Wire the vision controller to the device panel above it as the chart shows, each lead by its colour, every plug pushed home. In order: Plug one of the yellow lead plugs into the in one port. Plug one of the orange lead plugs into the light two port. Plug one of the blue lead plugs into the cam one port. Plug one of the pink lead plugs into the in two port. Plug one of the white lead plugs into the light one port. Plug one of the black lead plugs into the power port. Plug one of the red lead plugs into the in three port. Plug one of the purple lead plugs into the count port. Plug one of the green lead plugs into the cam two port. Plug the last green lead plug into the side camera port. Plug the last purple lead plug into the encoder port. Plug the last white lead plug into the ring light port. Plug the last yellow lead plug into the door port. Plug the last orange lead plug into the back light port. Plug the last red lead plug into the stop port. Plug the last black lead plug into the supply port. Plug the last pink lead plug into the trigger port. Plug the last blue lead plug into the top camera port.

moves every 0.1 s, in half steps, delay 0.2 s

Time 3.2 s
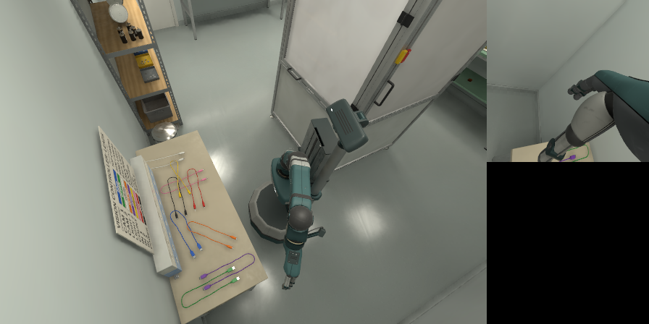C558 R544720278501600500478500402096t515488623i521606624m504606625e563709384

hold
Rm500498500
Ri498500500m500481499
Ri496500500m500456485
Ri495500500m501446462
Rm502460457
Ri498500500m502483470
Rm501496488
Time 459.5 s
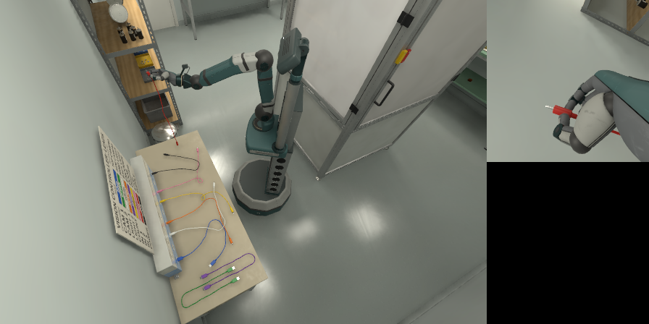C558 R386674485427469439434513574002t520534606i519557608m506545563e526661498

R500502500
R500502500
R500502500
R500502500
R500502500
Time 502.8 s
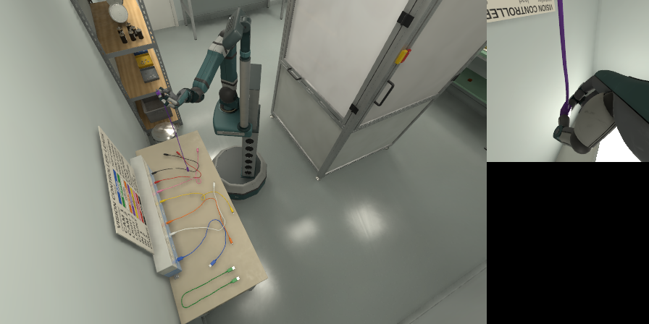C558 R416652429433428480531497405004t519533607i518558608m507545562e481661544

hold
hold
R501500493
R502500482502498499500
R502502473502496499500
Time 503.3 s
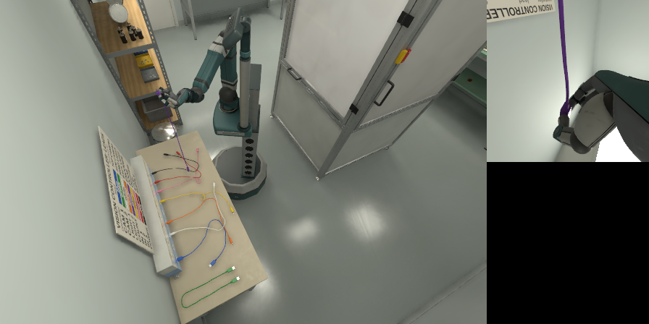C558 R416652429433428480531497405004t519533607i518558609m507545562e481661544

R503502469502496499500
R504502462504496499500
R504502455504494499500
R503502449506494498500
R505502448506494498500
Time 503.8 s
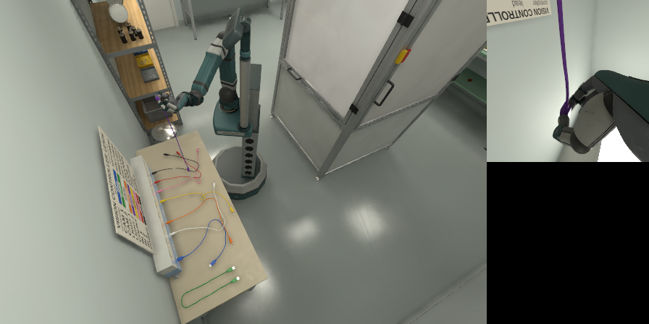C558 R417653419433430476534499406004t519533607i518559609m507545562e478661537

R507502448504494499500
R507502448504494499500
R506504446506494498500
R507504448
R508502449504496500500
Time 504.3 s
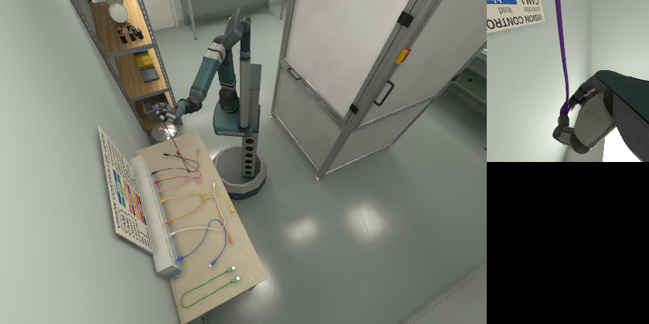C558 R418654405433432470539502408004t519532607i518559609m507545562e474661528

R510502449506496498500
R510502449506494498500
R512504450506494498500
R514504449504494499500
R516502448504494499500
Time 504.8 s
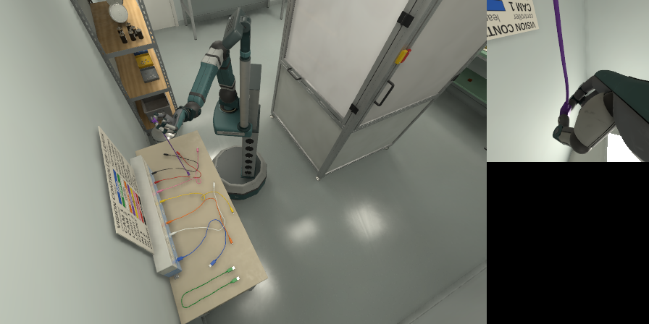C558 R420655391433435464543506410004t519532607i518559609m507545562e472663518

R517502450504494500500
R517502450506494500500
R519502450506494498500
R519502450504494499500
R519504451504494500500
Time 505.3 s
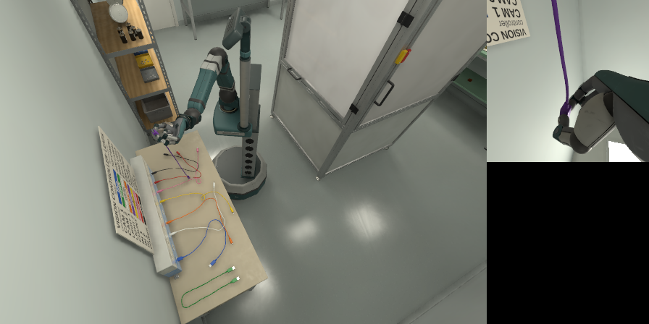C558 R423655377434437459547509412004t519532607i518559609m507545562e470666508

R519502451504494500500
R519502451504494499500
R519502451504494499500
R518506454504496500500
R515512457504496500500
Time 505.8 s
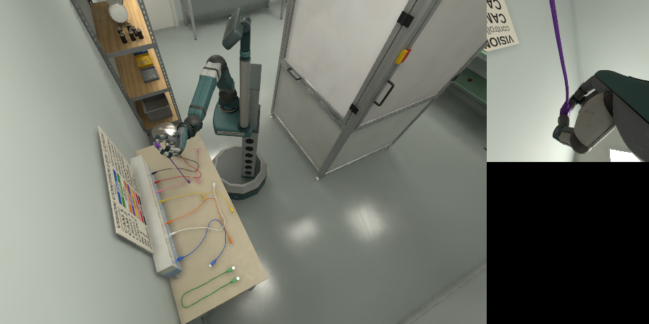C558 R428656363436439454551511415004t519532607i518559609m507545562e469670498

R514520464504496499500
R512526471
R510530481502498499500
R506538487t500513492
R504538494
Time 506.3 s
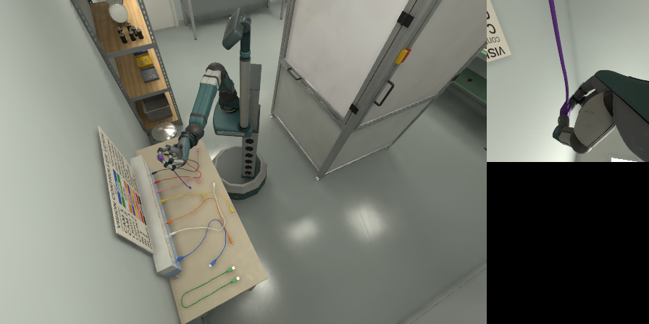C558 R431662354436441450553513416004t519532607i518559609m507545562e469675491

R502534499
R500526500
R500518500
R500510500
R501506502
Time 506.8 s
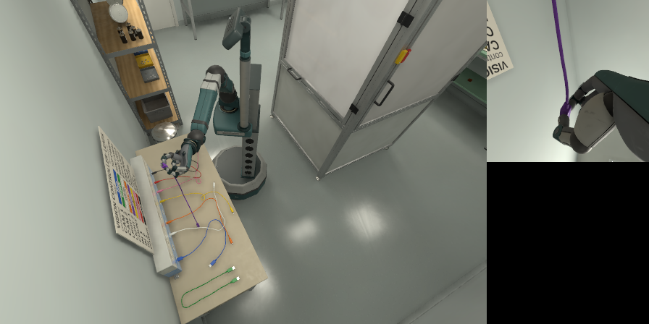C558 R431670353437441450554513417004t519533607i518559609m507545562e468676489

hold
hold
R500502500
hold
hold
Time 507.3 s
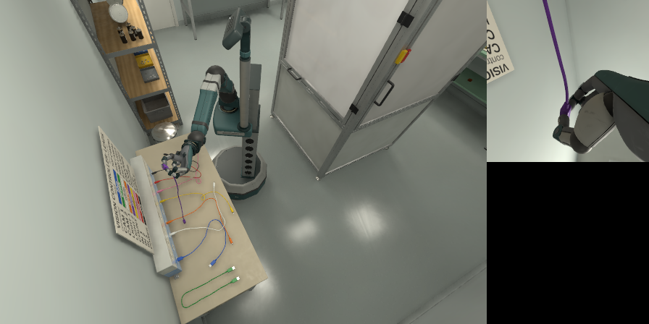C558 R431671353437441450554513417004t519533607i518559609m507545562e468676489

R498502501
hold
R501502502
R501502502
hold
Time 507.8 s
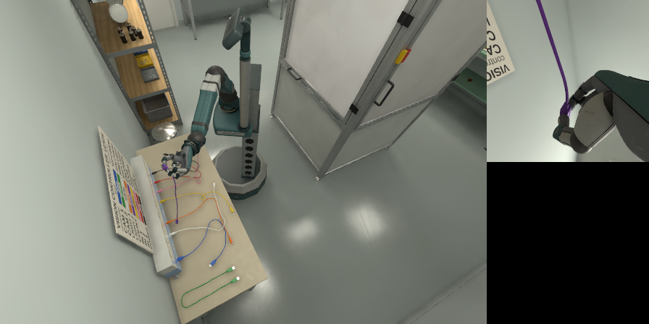C558 R431672353437441450554513417004t519533607i518559609m507545562e468676489

R500502500
R500502500
R501502502
R501504504
R506508509501498497500t499513493i503487492
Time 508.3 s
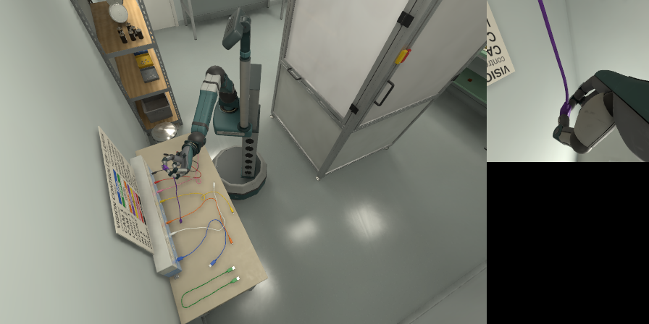C558 R431673353437441450554513417004t519533607i518559609m507545562e468676489

R513514516502496495500
R521522526506496493500
R527530536507494491500
R536540546509492486500t503513492
R543548554510490483500
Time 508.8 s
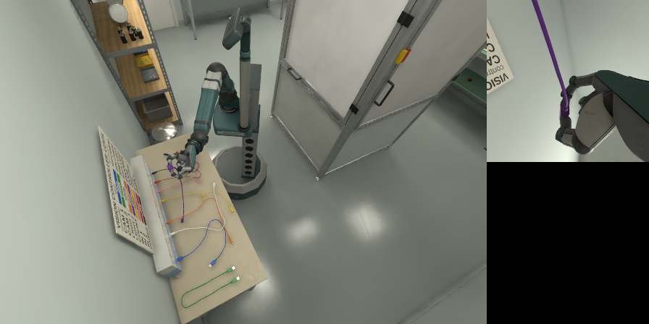C558 R436678359436446446557514419003t515533607i528557608m507545562e470673494

R545552559512490482500t505513492
R549556562514490481500
R551558557514488481500
R553560546514488481500t505513492i493488492
R554564532514488481500
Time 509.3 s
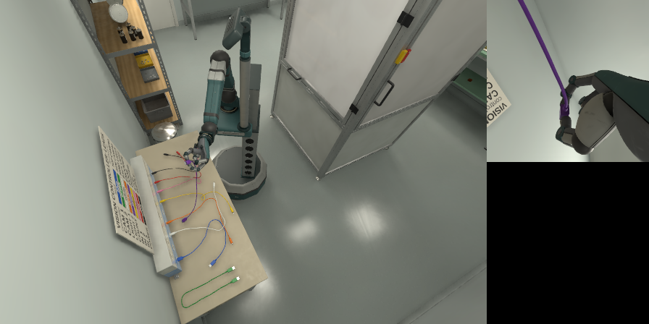C558 R448693374434464434567513427003t516533607i528557608m507545562e475666509

R553566520514488481500
R557570507516488481500
R559572496517488483500t503513492i502487492
R552572490515490483500
R541572490517492483500
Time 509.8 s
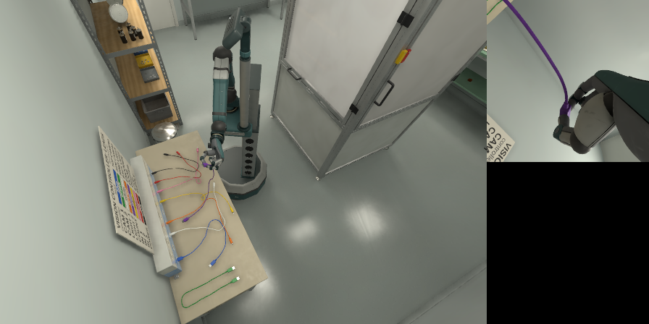C558 R463712378438485423576510436004t519533607i519559609m507545562e477665510

R526572496517496484500
R508570503517500484500
R488570509520504486500
R475564512520506486500
R478538511512506491500
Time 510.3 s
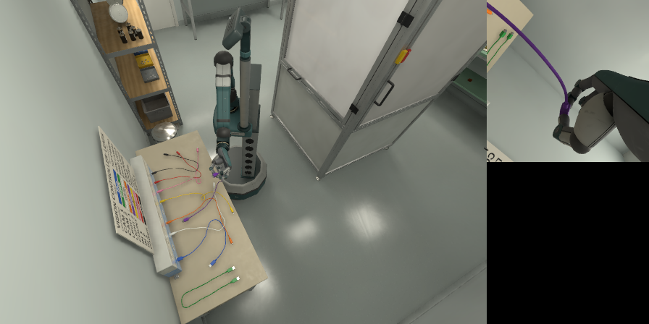C558 R467733377439506421579508439004t519533606i522559609m507545562e478667504

R491514506
R499502503502500499500
R500500500
hold
hold
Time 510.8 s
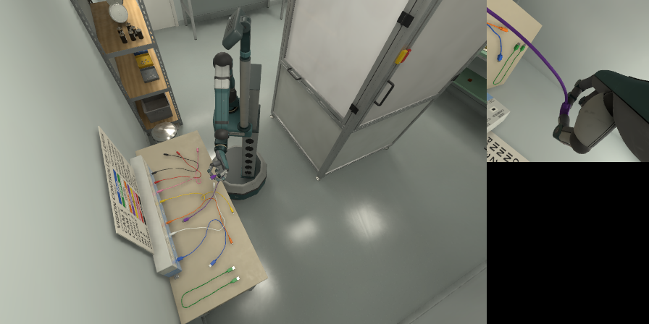C558 R465738379437513423578508438004t519533606i522559609m507545562e477668503

Rt503513493i499486491
R485514506506504498500
R460542518513510490500
R441562526518514486500
R435566526520516486500
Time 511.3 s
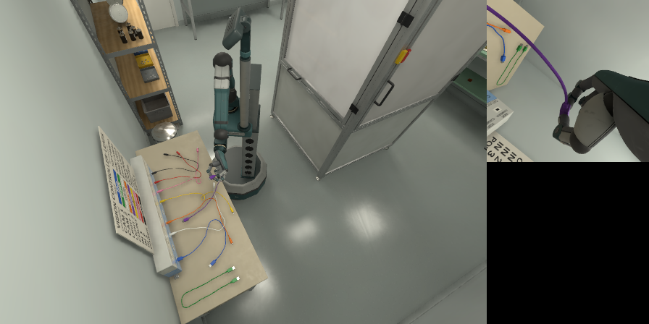C558 R461742380435519426576509436004t519533607i521559609m507545562e476668503

R433568522520516486500
R434568518517518484500
R433568510516518485500
R434566501514518486500
R434566490509518486500
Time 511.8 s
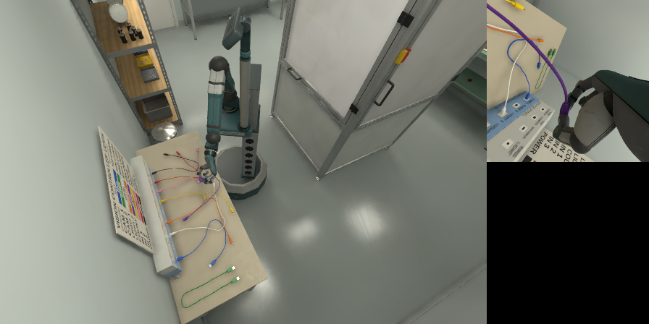C558 R444762386429539441567511427004t519533607i521559609m507545562e471671497

R432568482504516488500
R433568473502516488500
R433568467500516489500
R434566464498514490500
R436566463498514490500
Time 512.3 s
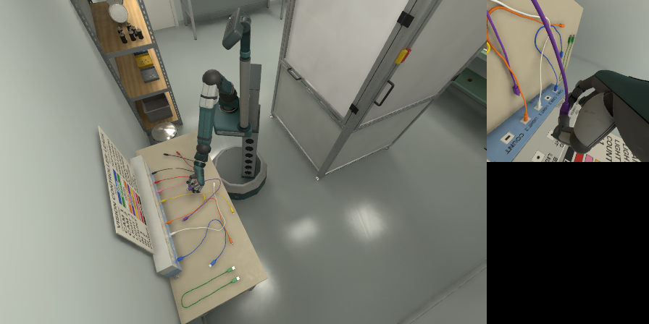C558 R426780380427550454556507418004t519533607i521559609m507545562e462682483

R438564464498514490500
R441562465499512492500
R444556468498510494500
R450550472496508495500
R456542477497508497500
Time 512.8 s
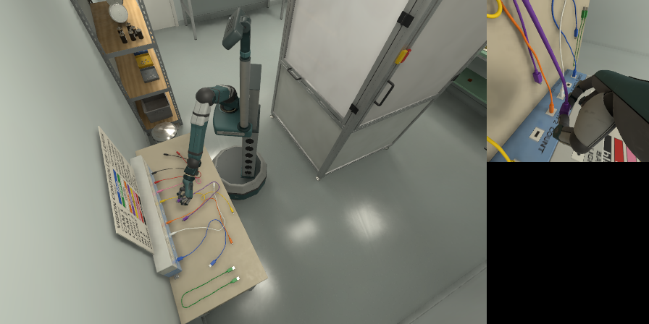C558 R409798371426556463546502411004t520533607i521559609m507545562e453699470

R461536479
R467528483499502503500
R473522487499502503500
R481516490
R486512493
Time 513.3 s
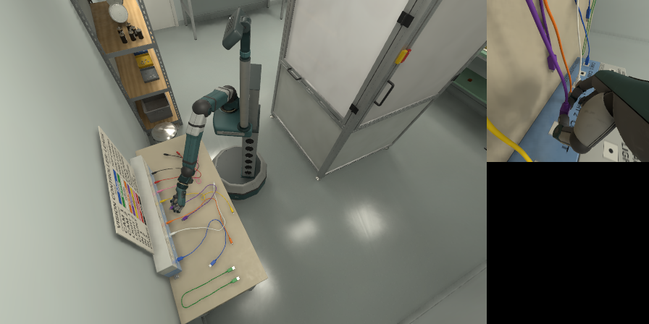C558 R399807366425556466542500409004t520533607i521559609m507545562e448711466

R491508495499500503500
Rt504513493
hold
hold
hold
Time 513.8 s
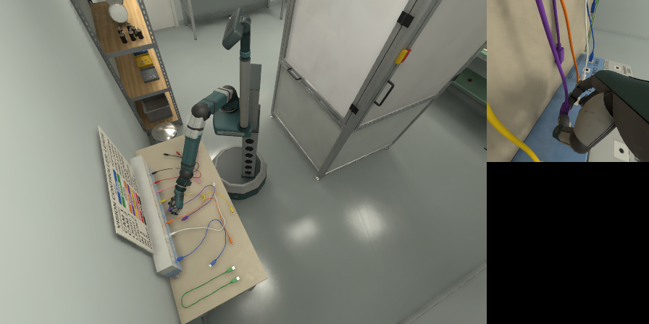C558 R397809365424555465542500409004t520533607i521559609m507545562e447714465

R492500497t504519489i502482487m500500501
R487500494499500503500t504520488i502480486
R486500493i503481487
R486498493499500503500t502521488i504482488
hold
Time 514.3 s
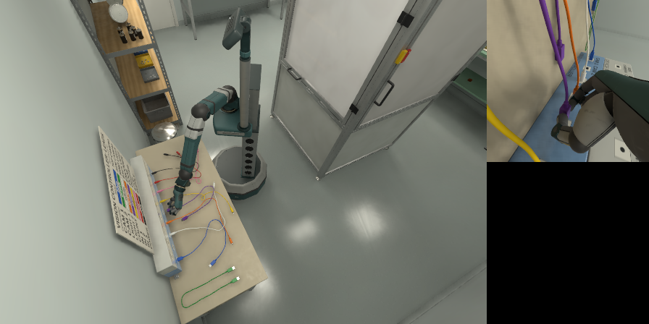C558 R395809363423554465542501409004t522532607i518558608m507545563e446715464

hold
Rm500500499
hold
R498500501
R493500499504500500500
R487498494506500500500
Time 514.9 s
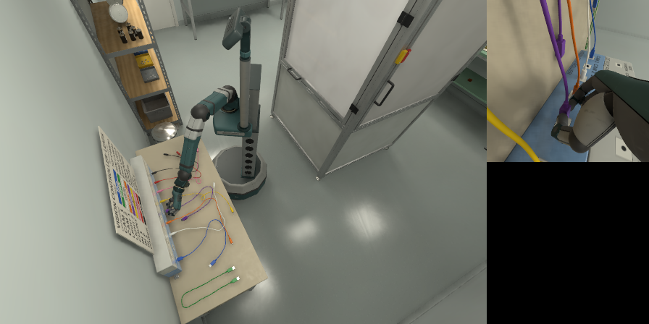C558 R393809363423553465541501409004t522533607i518559608m507545562e446716464

R486498493
R487500494502502499500
hold
hold
Rt499520489
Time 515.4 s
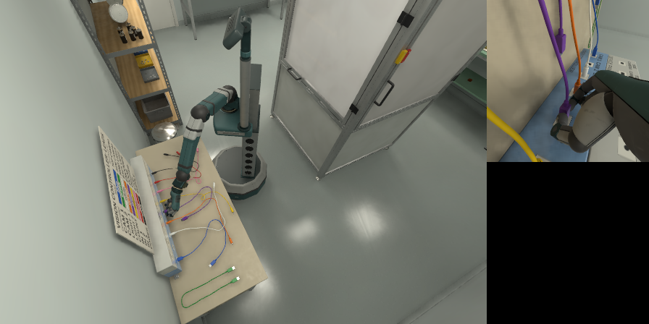C558 R391809362423555467541504409004t523533606i518559608m507545562e445717464

R493502499
hold
R488500496
R487500494
R487502494
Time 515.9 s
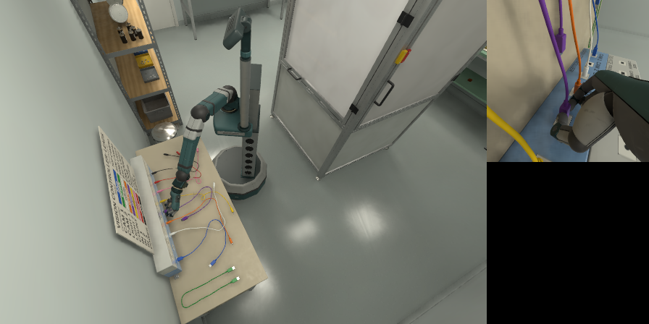C558 R391809362423555468541504409004t523533606i518559608m507545562e445717464

hold
R494500496t498520489i504481487
hold
hold
hold
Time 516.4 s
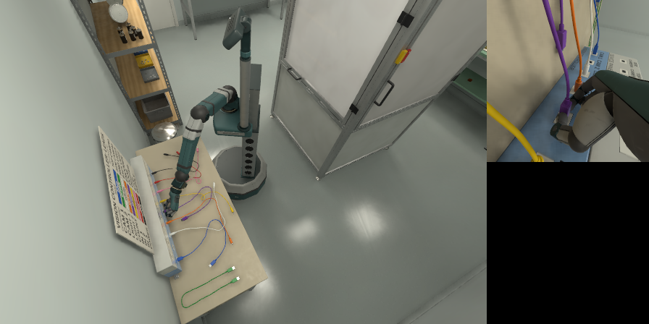C558 R390809362423555468541504409004t523533606i518559608m507545562e444718464

hold
hold
R503500501
R510500504500498500500
R516500509
R519500510500498500500
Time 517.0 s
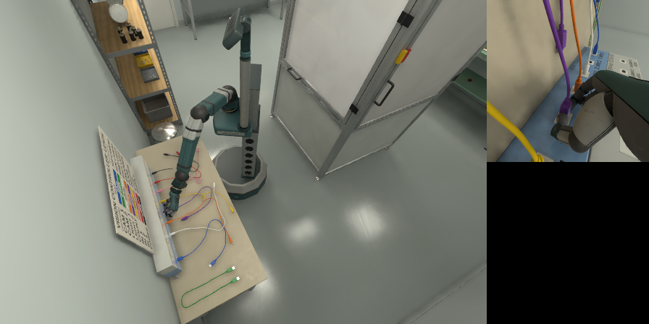C558 R390809362423555468541503409004t522533607i519559608m507545562e445717464

R511500506
R503500503
hold
Rt498520488i504481487
hold
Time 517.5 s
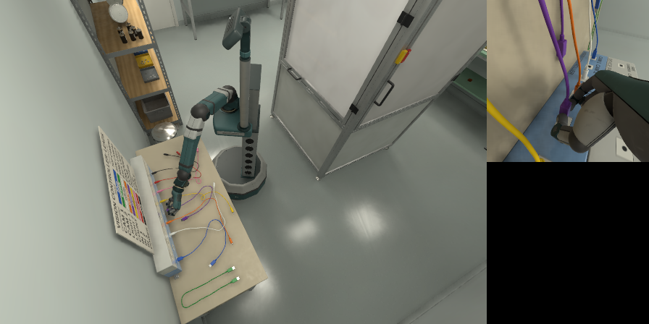C558 R393809363423555467542504409004t522533607i519559608m507545562e446715465

R494500496498500501500
R488500492497500503500
R486500491
R488500492
R489500494
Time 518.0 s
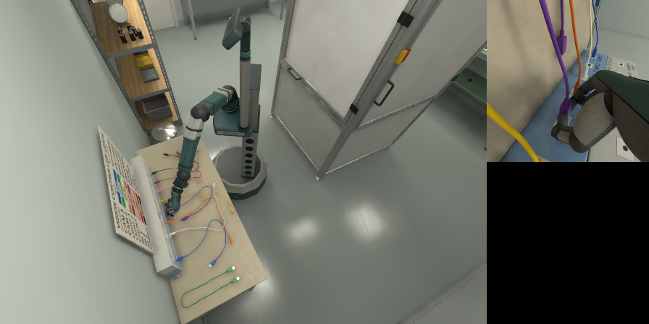C558 R391809362422553466542503409004t522533607i518559608m507545562e445717464

R490500496500502500500
R490498497
hold
Rt497520488
hold
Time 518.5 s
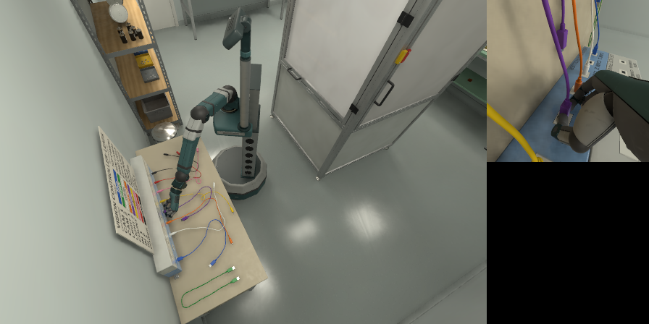C558 R390809361422553467541503409004t522533607i518559608m507545562e444718464

hold
R492498497
R490500497499500503500
R488500496
R483500494
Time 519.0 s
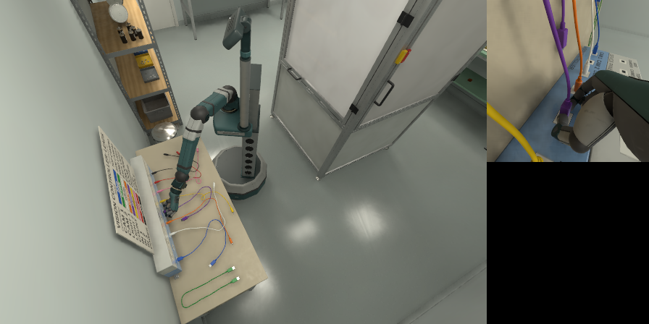C558 R390809361422553467541503409004t521533607i518559608m507545562e444719464

R480500493500502500500
R482500492
R485500495t499520488
hold
R485500495
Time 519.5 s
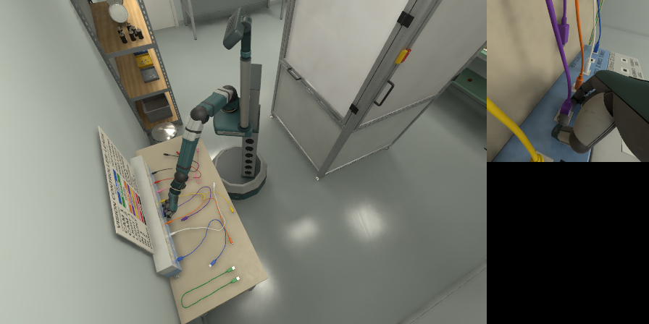C558 R388809360422553467541504409004t521532607i518559607m507545562e444720464

hold
hold
R490500497
R495500498
R500500500
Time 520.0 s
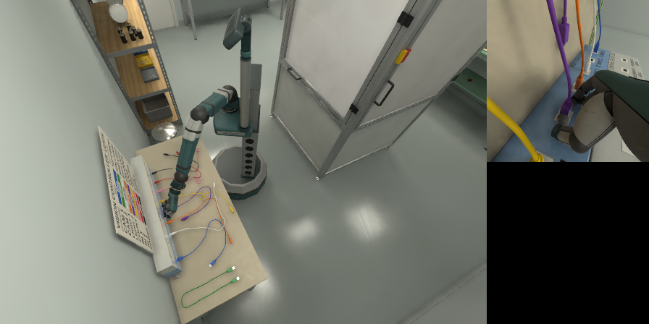C558 R388809360421552467541504409004t521533606i518559607m507545562e444720464

R503500501500500500500
R503500501
R501500502500500500500
R501500502
R503500501
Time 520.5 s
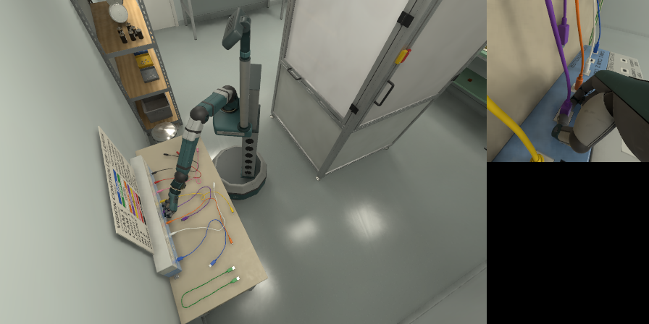C558 R388809361422552467541504409004t521533607i518559608m507545562e444719464

Rt499516491i503485491
R503496501t500506497i501495497
R505492502t500499500i500501500
R510480504t500496501i499503499
R516468509498498501500t500495501i499505500
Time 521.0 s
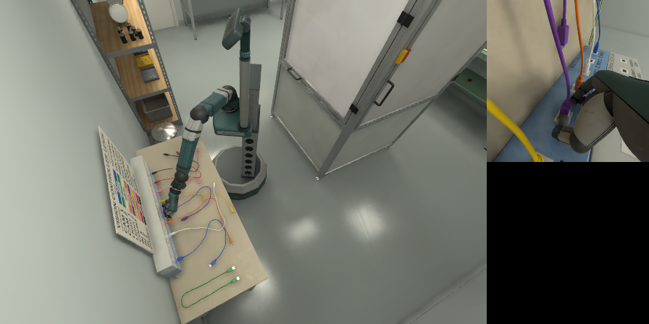C558 R389809361422553467541504409005t521532607i518559608m507545562e444719464

R517464510t498492498i499511499m500499505
R512472508t497495499i499508500m500499506
R506484504t497498499m500500506
Rm500500506
R501500502m500500506
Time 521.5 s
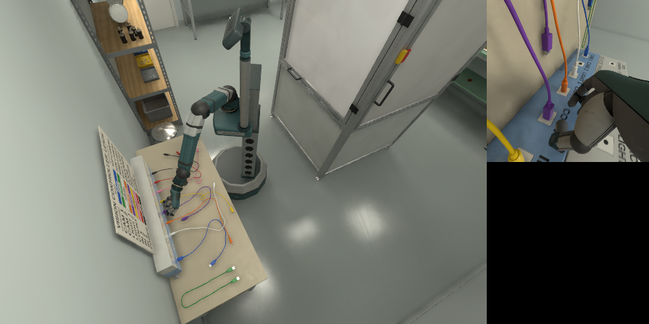C558 R393801362422552465543503410018t518524607i517569608m507544568e446711466

hold
R503498501501500497500
R512488502501504487500
R523476504502510473500
R534468504504518457500
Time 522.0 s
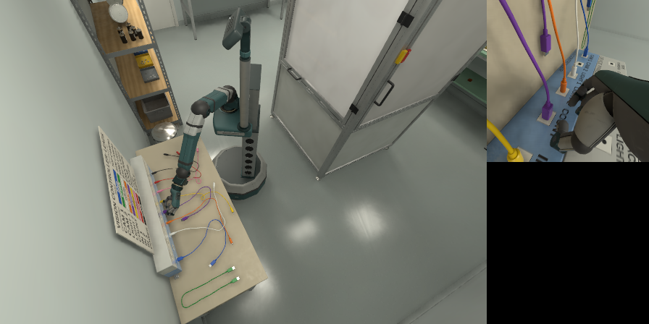C558 R394801363424555467541502409018t517524607i517569608m507544574e447710466

R543466504506526446500
R546470503510534440500
R546478503512540437500
R545484504512546437500
R545492504515550440500
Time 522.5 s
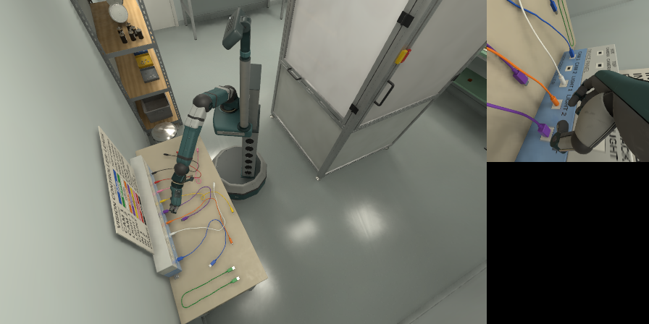C558 R406794365454588488515494401018t517524607i517569608m507544574e451703469

R546502503517548446500
R545510506516546455500
R539512506512538465500
R530512505509530475500
R518508502506516487500
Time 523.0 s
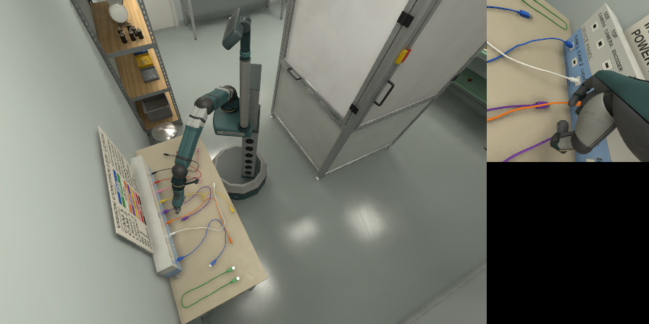C558 R419796367498599511473510404018t517524607i517569608m507544574e452706466

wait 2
R501500502500500500500
hold
Rt513507503i499509505m499500506
Rt536524500i500531509m498510532
Rt546543489i504555501m497553551
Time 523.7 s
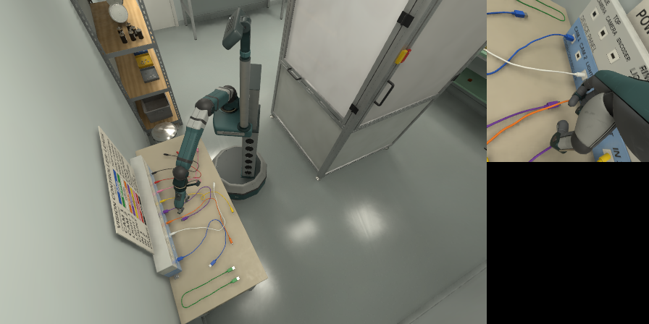C558 R422797367505599513467514407017t518525607i517570608m506544574e453707466

Rt535556474i507555489m498597527
Rt505557467i509539481m500595492
Rt490539474i507515489
Rt489518486i504507494m501512491
Rt493503500i502499502m500492507
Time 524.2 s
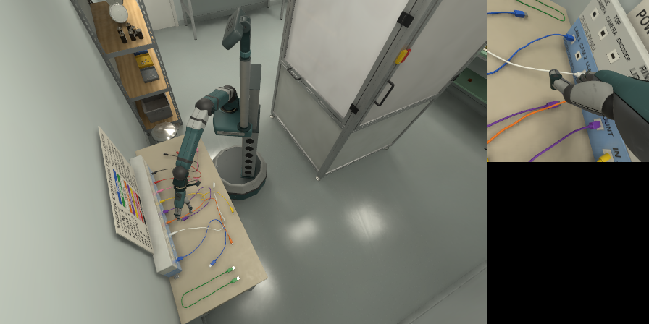C558 R421797367505599513467514407033t568593580i524638602m504643612e453707466

Rt496492511i502491508m500451521
Rt490485517i502479517m501406498
Rt480480516i502475517m501408456
Rt480485510i501481511m500446442
Rt485493504i500488506m500486463
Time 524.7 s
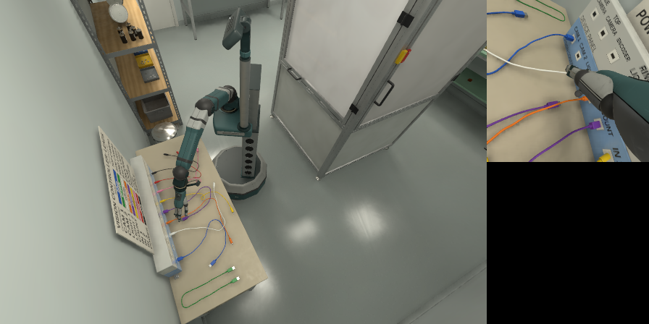C558 R421797367505599513467514407000t552591588i528626613m505570619e453707466

Rt493497500
Rt498497501m500500494
R500502500t500497501m500501495
R500518500
R500536500t500499500
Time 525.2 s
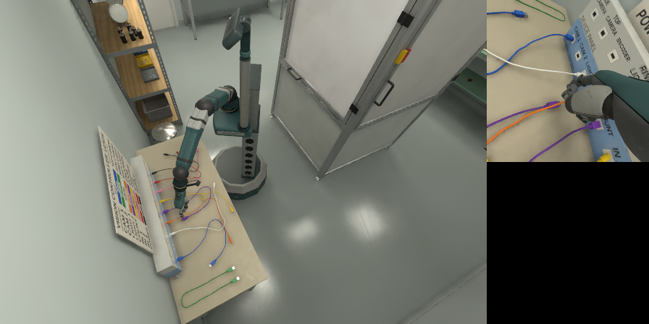C558 R421797367505599513467514407000t533580594i529610622m505539567e453707466

R500550500
R500552500
R500546504
R497536510500502500500
R494520517
